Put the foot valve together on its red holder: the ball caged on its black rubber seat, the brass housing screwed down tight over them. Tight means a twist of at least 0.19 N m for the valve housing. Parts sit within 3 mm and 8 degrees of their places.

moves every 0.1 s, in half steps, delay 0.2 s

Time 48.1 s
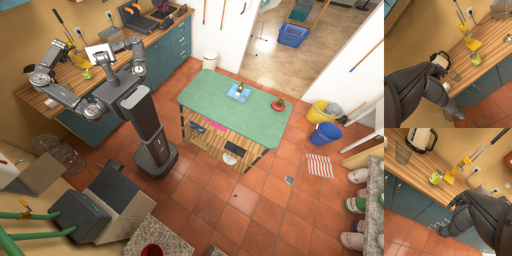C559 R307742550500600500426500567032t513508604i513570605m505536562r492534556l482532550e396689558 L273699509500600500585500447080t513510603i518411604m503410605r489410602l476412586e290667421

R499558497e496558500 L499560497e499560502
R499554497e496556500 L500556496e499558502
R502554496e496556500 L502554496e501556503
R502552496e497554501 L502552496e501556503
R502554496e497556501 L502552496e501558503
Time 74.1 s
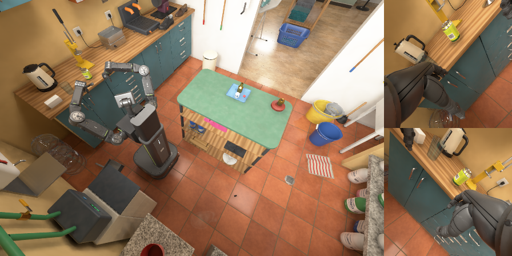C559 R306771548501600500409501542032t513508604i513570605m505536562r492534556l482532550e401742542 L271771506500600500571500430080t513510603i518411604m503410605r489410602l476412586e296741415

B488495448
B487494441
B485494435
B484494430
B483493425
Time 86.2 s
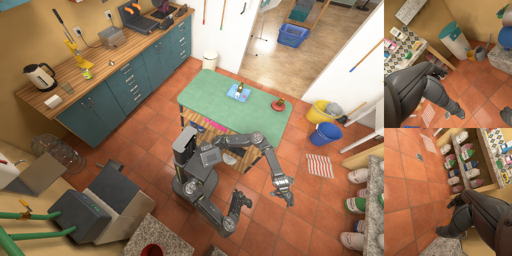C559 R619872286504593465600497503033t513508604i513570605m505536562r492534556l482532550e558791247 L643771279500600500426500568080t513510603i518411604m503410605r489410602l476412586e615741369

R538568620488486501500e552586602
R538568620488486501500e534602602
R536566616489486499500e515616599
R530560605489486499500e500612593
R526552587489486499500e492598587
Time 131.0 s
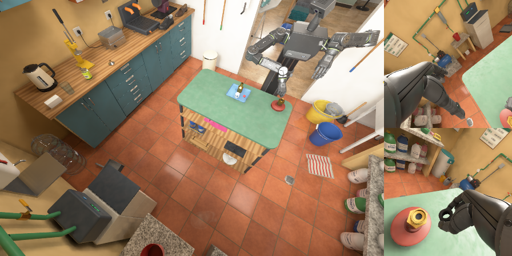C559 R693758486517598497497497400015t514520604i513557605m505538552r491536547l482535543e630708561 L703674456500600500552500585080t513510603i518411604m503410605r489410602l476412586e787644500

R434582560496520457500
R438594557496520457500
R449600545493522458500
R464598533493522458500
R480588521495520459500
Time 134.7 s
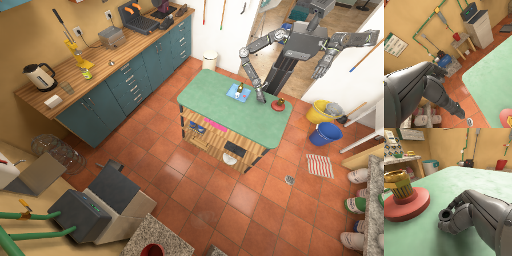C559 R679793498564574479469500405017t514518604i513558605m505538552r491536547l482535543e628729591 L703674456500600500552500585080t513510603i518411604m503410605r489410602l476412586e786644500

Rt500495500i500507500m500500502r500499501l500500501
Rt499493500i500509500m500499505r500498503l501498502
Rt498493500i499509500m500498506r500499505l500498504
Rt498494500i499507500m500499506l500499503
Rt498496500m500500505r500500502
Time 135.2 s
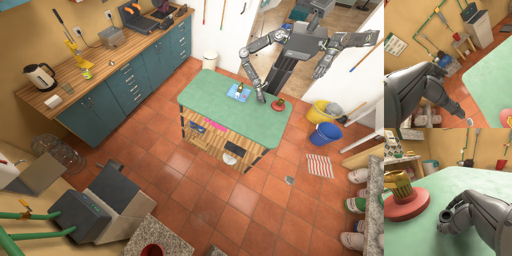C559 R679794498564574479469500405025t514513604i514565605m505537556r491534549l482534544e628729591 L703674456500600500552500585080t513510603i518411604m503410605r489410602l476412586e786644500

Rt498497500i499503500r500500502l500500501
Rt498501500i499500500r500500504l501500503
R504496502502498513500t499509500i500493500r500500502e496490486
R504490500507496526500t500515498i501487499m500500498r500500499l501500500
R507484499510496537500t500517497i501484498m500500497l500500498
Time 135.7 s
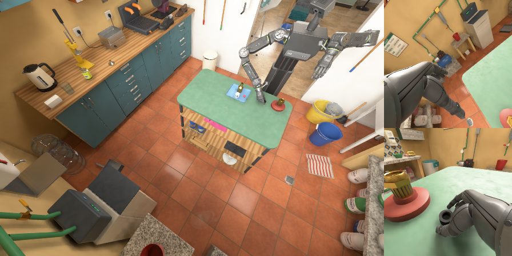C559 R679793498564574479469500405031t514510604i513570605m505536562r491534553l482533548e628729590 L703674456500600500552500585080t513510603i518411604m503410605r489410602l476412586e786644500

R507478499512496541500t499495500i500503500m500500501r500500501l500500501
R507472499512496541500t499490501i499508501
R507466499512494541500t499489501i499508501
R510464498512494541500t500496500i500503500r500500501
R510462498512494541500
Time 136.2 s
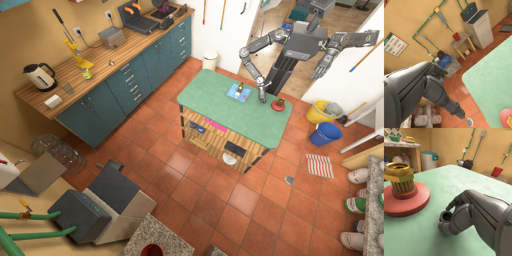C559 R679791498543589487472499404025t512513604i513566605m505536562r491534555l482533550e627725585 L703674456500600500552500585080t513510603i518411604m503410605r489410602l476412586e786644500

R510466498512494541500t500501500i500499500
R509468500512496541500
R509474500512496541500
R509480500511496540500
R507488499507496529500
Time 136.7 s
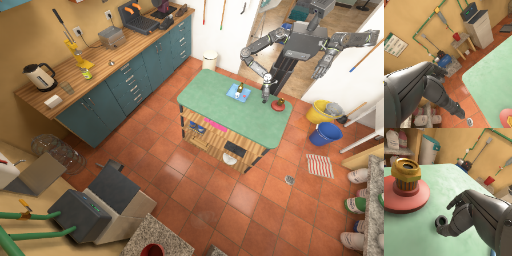C559 R679784498516599496476500403028t512511604i512567605m505536562r491534555l482533550e628723577 L703674456500600500552500585080t513510603i518411604m503410605r489410602l476412586e786644500

hold
hold
hold
R501498503
hold
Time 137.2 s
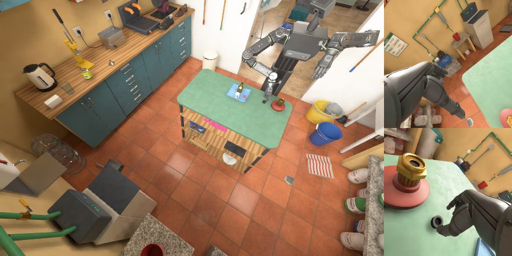C559 R680782498500600500478500403028t512511604i512567605m505536562r491534555l482533550e630723572 L703674456500600500552500585080t513510603i518411604m503410605r489410602l476412586e787644500

R499506502
R495522502
R492536502502500501500
R494544503
R498542504
R501534503
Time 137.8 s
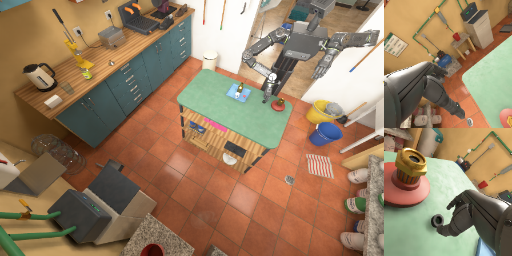C559 R679785498500600500478500403027t512511604i512567605m505536562r491534555l482533550e630724573 L703674456500600500552500585080t513510603i518411604m503410605r489410602l476412586e787644500

R502524501e505506496
hold
hold
hold
hold
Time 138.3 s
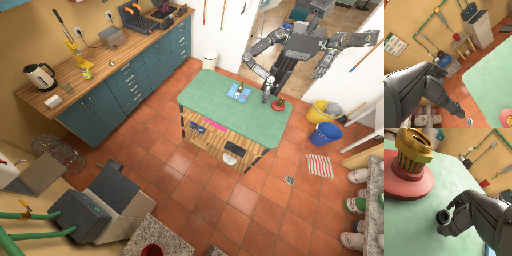C559 R678792498500600501478500403027t512511604i512567605m505536562r491534555l482533550e632727573 L703674456500600500552500585080t513510603i518411604m503410605r489410602l476412586e787644500

Rt500505500i500495500
hold
Rt500505500i500495500
Rt500504500i500494500
Rt500504500i500494500
Rt500504500i500494500
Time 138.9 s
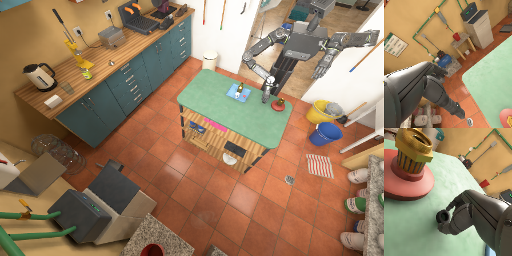C559 R678792498500600500478500403019t512517604i513561606m505536562r491534555l482533550e632727573 L703674456500600500552500585080t513510603i518411604m503410605r489410602l476412586e787644500

Rt500503499
Rt501509498i502491497m500500498r500500498l500500499
Rt501514497i502485496m500500497l500500498
Rt501515497i502485496r500500497l501500498
Rt501516497i502485496m500500497l501500498
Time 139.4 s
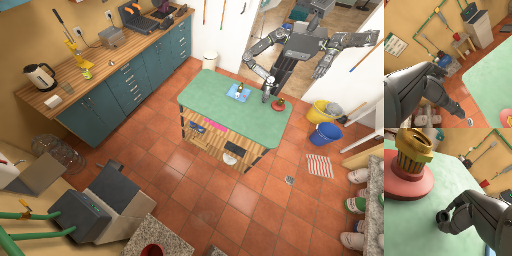C559 R678792498500600500478500403016t513518604i513557605m506536560r491534554l482533549e632727573 L703674456500600500552500585080t513510603i518411604m503410605r489410602l476412586e787644500

Rt501516496r500500498l501501498
Rm500500497r500500498
Rr500500498l500500498
hold
Rm500500497r500500498l500500498
R501496503
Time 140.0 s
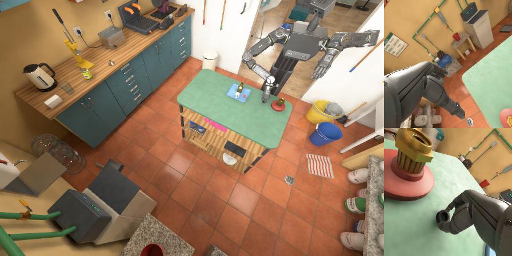C559 R678792498500600500478500403016t513519604i513557605m506536556r492534550l482533545e632727573 L703674456500600500552500585080t513510603i518411604m503410605r489410602l476412586e787644500

R501480503
R504458502m500501499r500501498l500501499
R508432498500496500500
R516414495500492500500
R533404486500490500500e495462470
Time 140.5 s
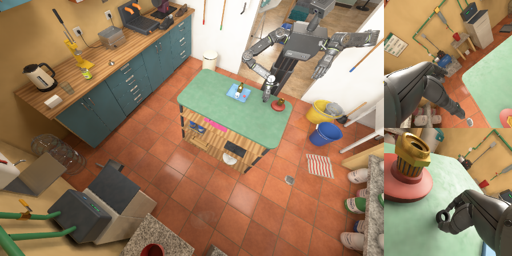C559 R679787498500600500478500402016t513519604i513557605m506537553r492535548l482534544e631725573 L703674456500600500552500585080t513510603i518411604m503410605r489410602l476412586e787644500

R551404477500490500500e505464453
R571414468500490500500e520472432
R587428460500488500500e534462411
R596442456500488500500e543446398
R598456457500488500500e548432397
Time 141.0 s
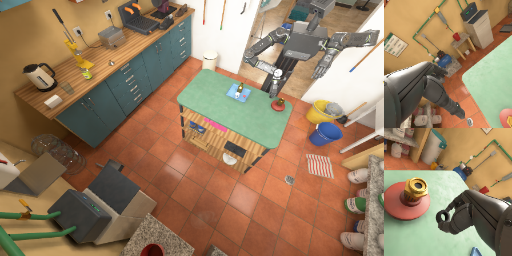C559 R687770494500600500484500401016t513519604i513557605m506537553r492535548l482535543e631719566 L703674456500600500552500585080t513510603i518411604m503410605r489410602l476412586e787644500

R588472463500490500500e551436409
R573488469500490500500e545448429
R549502481500490500500e532472456
R525510491e518494480
R508510498498496499500e505502496
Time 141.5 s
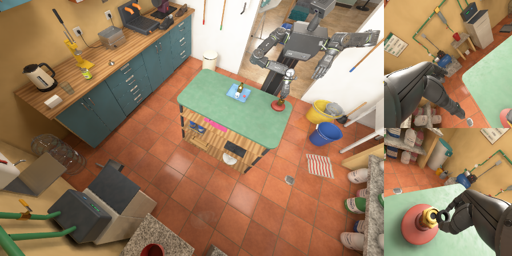C559 R706763486500600500493500400016t513519604i513557605m506537553r492535548l482535543e642706545 L704674456500600500552500585080t513510603i518411604m503410605r489410602l476412586e787644500

hold
hold
hold
hold
R504500502501500507500e511492488
R506504501502500517500e524476472
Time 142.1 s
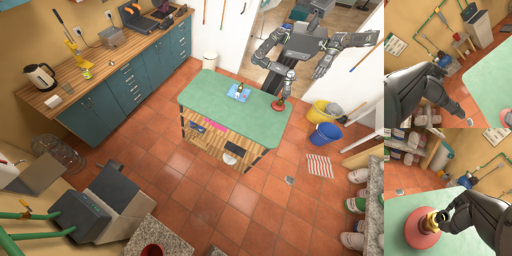C559 R707765485500600500495500400016t513519604i513557605m506537553r492535548l482535543e643707545 L703674456500600500552500585080t513510603i518411604m503410605r489410602l476412586e787644500

R507508499501500528500e539462457
R507512499503500533500e549456451
R504512500502500530500e549458456
R504510502e534468470
R501510503e520480484
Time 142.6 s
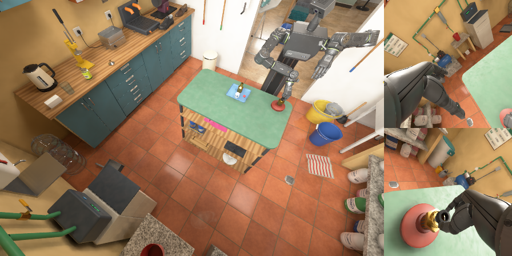C559 R708767485484599501495500400016t513519604i513557605m506537553r492535548l482535543e650700537 L703674456500600500552500585080t513510603i518411604m503410605r489410602l476412586e787644500

R501510503
R504508502
R506504501
R506504501499500497500
R504504502499500488500
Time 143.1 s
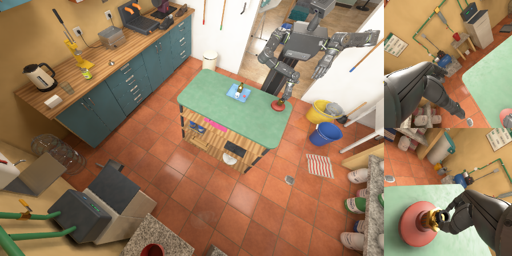C559 R708769485480598501495500400016t513519604i513557605m506537553r492535548l482535543e653698535 L703674456500600500552500585080t513510603i518411604m503410605r489410602l476412586e787644500

R496506503499500481500t503515497r500501499l500501499
R492506502498500474500
R492506502498500474500
R494506503497500476500
R496504503499500481500
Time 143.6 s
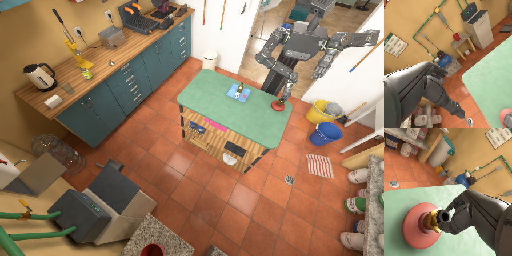C559 R708770485490600501495500400016t513519604i513557605m506537553r492536547l482536543e649699538 L703674456500600500552500585080t513510603i518411604m503410605r489410602l476412586e787644500

hold
hold
hold
hold
R502500501
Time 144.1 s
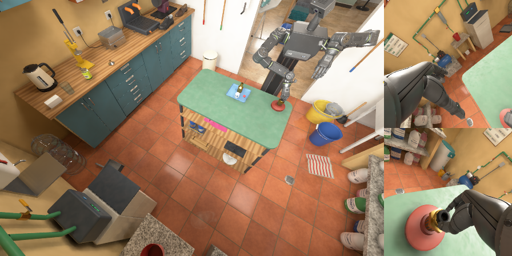C559 R707770485501600500495500400016t513518605i513557605m506537553r492536547l482536542e645701542 L703674456500600500552500585080t513510603i518411604m503410605r489410602l476412586e787644500

hold
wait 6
R501502503500502500500t501511497i501490497
R501504503500506500500t500503499i500497499
R501504503500510500500t500499500i500501500
R501500503499510502500t500499500i500501500
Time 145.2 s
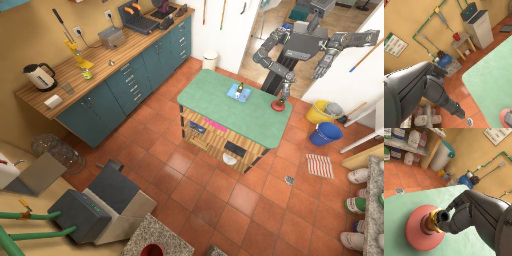C559 R707770485501600500494500400017t513518604i513557605m506537553r492536547l482536542e645702542 L703674456500600500552500585080t513510603i518411604m503410605r489410602l476412586e787644500

R498482504499508502500t500498500i500502500
R490464506t500498500i500503500
R465452515500508500500t500494500i500507500m500500502r500500501l500500501
R435454529502512501500t500496500m500500505r500499503l500499503e452466543
R408474542502518501500r500498506e440474561
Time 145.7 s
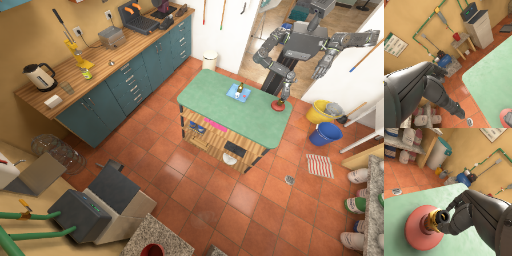C559 R707768485500600499489499401021t513516604i512560605m506537553r492536547l482536542e645701542 L703674456500600500552500585080t513510603i518411604m503410605r489410602l476412586e787644500

R389494547500524500500m500500505l501498505e435484576
R380514552500528500500m500500504r500500503l500499503
R377522552500528500500m500499504r500501503l500500502
R379524553502528501500r500500502l500500501
R379526553502528501500r500500502l501499502e452502595
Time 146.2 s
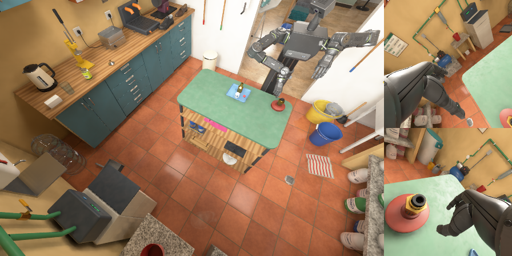C559 R688763492500600499476499403027t513512604i512566605m506537560r492534553l482534548e632697554 L703674456500600500552500585080t513510603i518411604m503410605r489410602l476412586e787644500

R379526553502528501500e460498592
R378526551501528503500
R380526552501528503500
R380526552501528503500
R382528551500530500500
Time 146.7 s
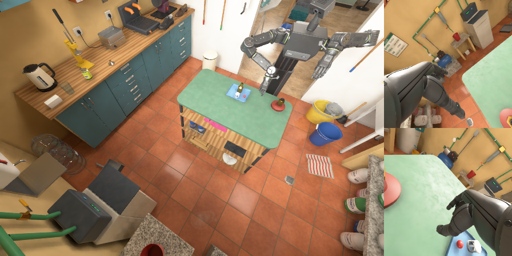C559 R660770503500600500455500410027t513512604i512566605m506536562r492534555l482533550e621698578 L703674456500600500552500585080t513510603i518411604m503410605r489410602l476412586e787644500

R388532549500530500500e489500567
R406536541500528500500
R429540532501526503500
R458536519501520503500
R481532510501514503500
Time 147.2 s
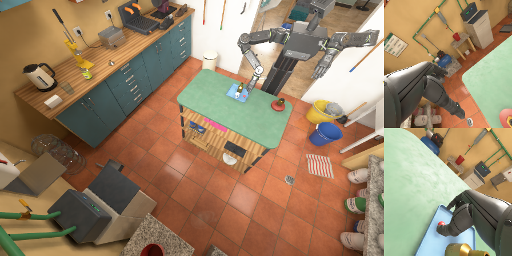C559 R637776513501600500438500421027t513512604i512566605m506536562r492534555l482533550e619699592 L703674456500600500552500585080t513510603i518411604m503410605r489410602l476412586e787644500

R495518504
R501508503
hold
hold
R504514500t500503500i500497500
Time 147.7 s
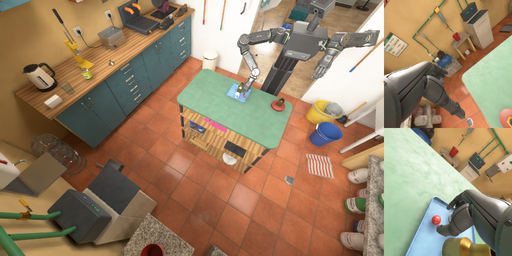C559 R632782514500600500432500427027t513512604i512566605m506536562r492534555l482533550e619700591 L703674456500600500552500585080t513510603i518411604m503410605r489410602l476412586e787644500

R504528500498500499500t500504500
R504540500t500509499i501492499m500500499r500500499l500500499
R504540502t500501500i500499500m499500500r500499500l500500501
R504534502t500505499i500494499m500500499l500500499
R504528502t500498501i500503501m500500501r500500501l500500501
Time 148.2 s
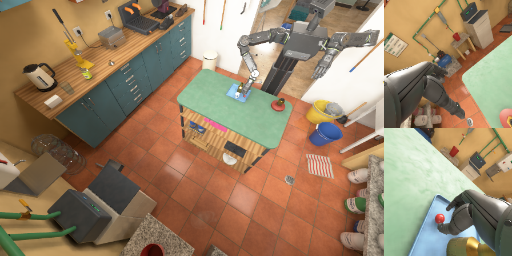C559 R633787514500600500432500427018t513518604i513560605m505536562r492534555l482533549e619703589 L703674456500600500552500585080t513510603i518411604m503410605r489410602l476412586e787644500

hold
R502508501
Rt500499500
hold
hold
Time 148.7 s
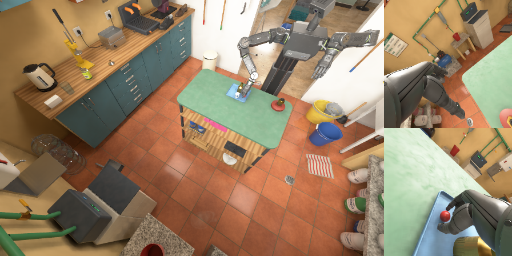C559 R633791514500600500432500427021t513516605i513563606m505536563r492534556l482533550e620705588 L703674456500600500552500585080t513510603i518411604m503410605r489410602l476412586e787644500

Rt500506500i500494500
hold
Ri500493500
Rt500505500i500493500
Rt500505500i500493500
Rt500503499i500496499
Rt500507498i501492497m500500498r500500498l500500499
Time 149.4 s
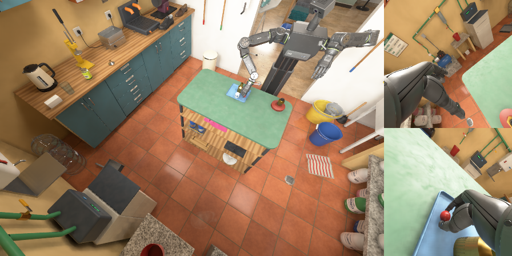C559 R633791514500600500432500427012t513521605i513556606m505536563r492534556l482533550e620705588 L703674456500600500552500585080t513510603i518411604m503410605r489410602l476412586e787644500

Rt501512496i502488495m500500497l501500498
Rt501513496i502488496r500500497
Rt501514497m500500497l501500498
Rt501513497m500500497r500500498l500500498
Rr500500498l500500498
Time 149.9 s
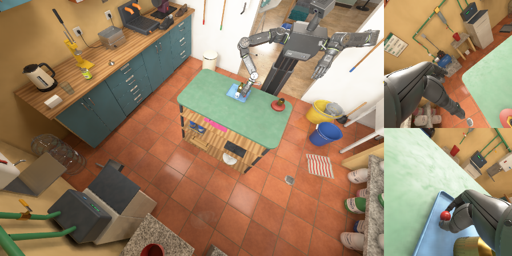C559 R633791514500600500432500427011t513522604i513554605m505536560r492534553l483533548e620705588 L703674456500600500552500585080t513510603i518411604m503410605r489410602l476412586e787644500

Ri501488497m500500497r500500498l500500498
hold
R504494502m500500497r500500498l500500498
R504476500
R510454498m500501498r500500498l500501498e495476504
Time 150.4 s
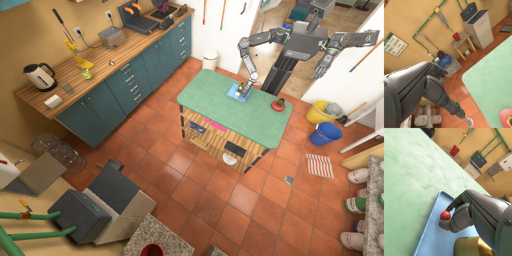C559 R633791514500600500432500427011t513522604i513555605m506536556r492534551l482533546e620705588 L703674456500600500552500585080t513510603i518411604m503410605r489410602l476412586e787644500

R527432492500496500500
R552422483500488500500
R582426469500480500500m500501499r499501499l500501499
R603438460500474500500
R617450454502470501500e513492428
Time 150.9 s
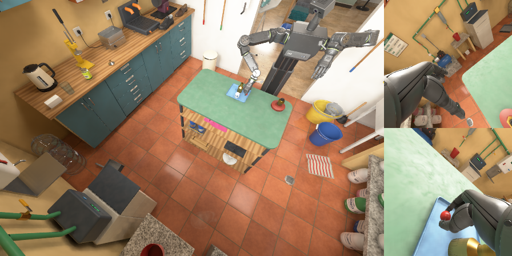C559 R638780512500600499435500424011t513522604i512555606m506537553r492534548l482534543e619700588 L703674456500600500552500585080t513510603i518411604m503410605r489410602l476412586e787644500

R624458450500470500500e521494414
R627462449500468500500r500501499e526492408
R628464450500468500500e532494406
R627462452500468500500e540492403
R627464452500470500500e544492405
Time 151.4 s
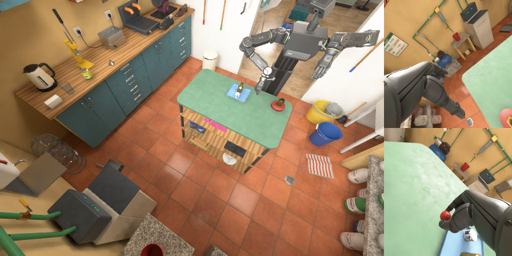C559 R662771502500600500452500412011t513522604i513555606m506538552r491535547l482535543e623699571 L703674456500600500552500585080t513510603i518411604m503410605r489410602l476412586e787644500

R627464452500470500500e550492406
R628464450501468498500e555490409
R626466451501468498500e559490414
R620470453498468499500e563490420
R605482461498470499500e558494433
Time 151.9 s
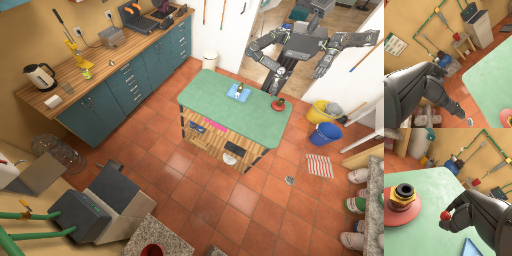C559 R688763492500600500473500404011t513522604i513555606m506538552r492535547l482535543e634697552 L703674456500600500552500585080t513510603i518411604m503410605r489410602l476412586e787644500

R587494469498470499500e551496448
R558506481500478500500e533506468
R531514489500486500500e517512484
R513514498e508510493
R504508500498496499500e504504497
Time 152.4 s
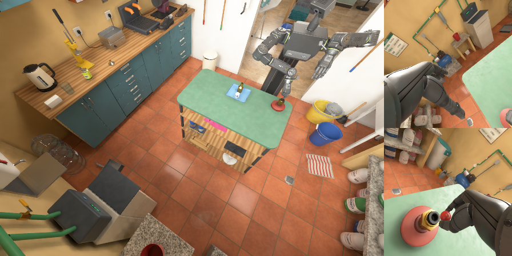C559 R706761485500600500491500400011t513522604i512555606m506538552r492535547l482535543e643696542 L704674456500600500552500585080t513510603i518411604m503410605r489410602l476412586e787644500

Re500502500
hold
hold
hold
hold
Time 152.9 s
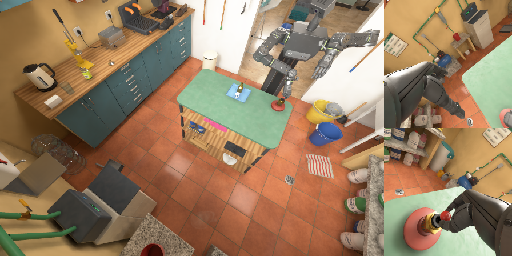C559 R708763485500600500495500400011t513522604i512555606m506538552r492535547l482535543e644697542 L703674456500600500552500585080t513510603i518411604m503410605r489410602l476412586e787644500

R498500504
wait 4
R501500503
R501506503
R503510504
R503512504
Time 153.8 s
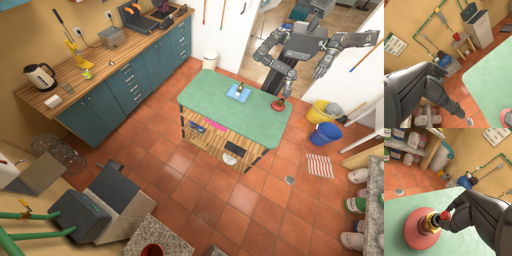C559 R707763485500600500495500400011t513522604i513555606m506538552r492535547l482535543e644697542 L703674456500600500552500585080t513510603i518411604m503410605r489410602l476412586e787644500

R503510504
R503510504
R501512503
R501512503t500513496r500501500
R501512503
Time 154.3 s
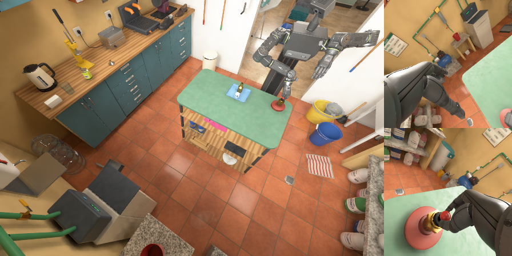C559 R708766485500600500495500400011t513522604i512555606m506538552r492535547l482535543e644699542 L703674456500600500552500585080t513510603i518411604m503410605r489410602l476412586e787644500

R501512503
R502510501
R502508501
hold
R501498503
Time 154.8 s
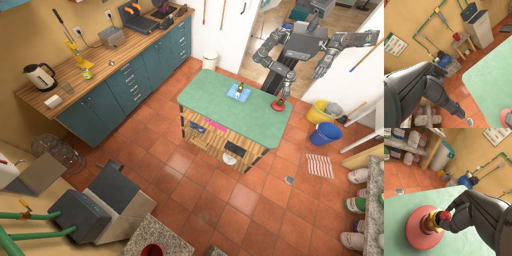C559 R708768485500600500495500400011t512523604i512555605m506538552r492536547l482535543e644701542 L703674456500600500552500585080t513510603i518411604m503410605r489410602l476412586e787644500

hold
hold
hold
hold
hold
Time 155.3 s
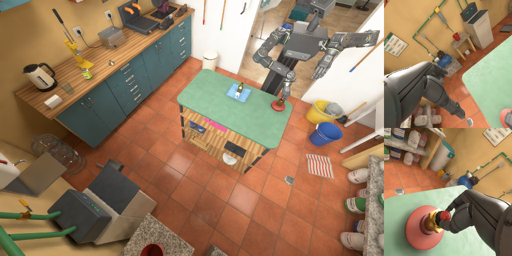C559 R708768485500600500495500400011t512523604i512555606m506538552r492536547l482535543e644701542 L703674456500600500552500585080t513510603i518411604m503410605r489410602l476412586e787644500

R501500503500498500500t501508499i502491498
R501500503500494500500t500502500i500498500
R501500503500492500500t500499500i500501500
R501496503500490500500t500499500i500502500
R497478501t500498500i500502500
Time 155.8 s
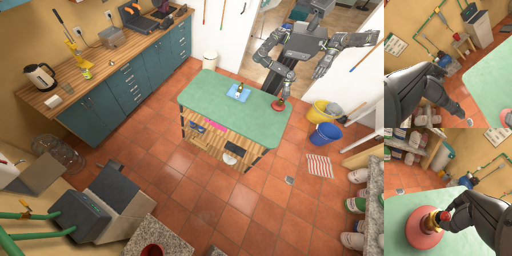C559 R708768485500600500497500400013t512521605i512555606m506538552r492536547l482535543e644700542 L703674456500600500552500585080t513510603i518411604m503410605r489410602l476412586e787644500

R489458503t500498500i500503500
R463446514500496500500t501494500i500507500m500499502r500500501l500500501
R431450527500494500500t501496500m500499506r500499504l500499504e445460557
R401468538500490500500i500504500m500498506r500499503e424464587
R381488545500486500500m500499506r500499505l500499502e421474605
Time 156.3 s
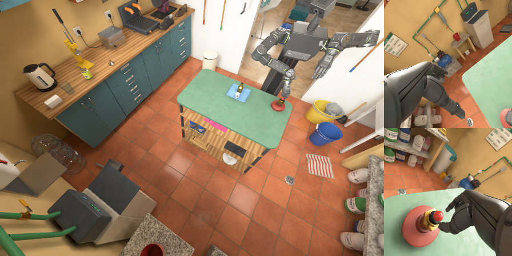C559 R703761487500600500502500400021t512516605i513563606m506537555r492536549l482534544e639695547 L704674456500600500552500585080t513510603i518411604m503410605r489410602l476412586e787644500

R370504549500484500500m500500504r500500503l501499503e425482616
R367512549501482498500m500500503
R367516549500482500500r500500502
R369516550502482501500l500500502
R370516549502484501500
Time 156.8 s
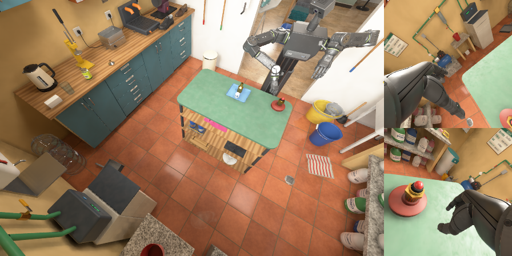C559 R676761496500600500513500401022t512516605i513564606m506536562r492535554l482533549e623691571 L703674456500600500552500585080t513510603i518411604m503410605r489410602l476412586e787644500

R370516549500484500500r500499501e479486595 Le496504498
R369516546500484500500e486496586
R368516548500484500500e493506582
R368516548500482500500e493514573
R370516549499482502500e498514560
